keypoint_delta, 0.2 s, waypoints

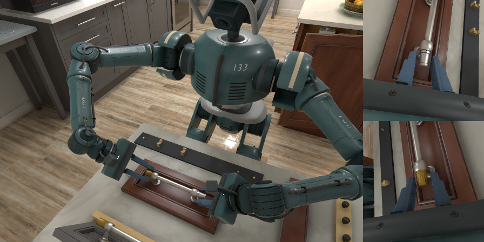R -116 580 439, 77 64 -4, -41 43 -81, 27. L 48 579 357, -55 69 46, 43 -24 87, 26. Base. Camera 627, -1 65 76, 100 2 0

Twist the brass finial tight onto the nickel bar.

R520492541461541423457491415 L482522463530433561541476583 B500500500
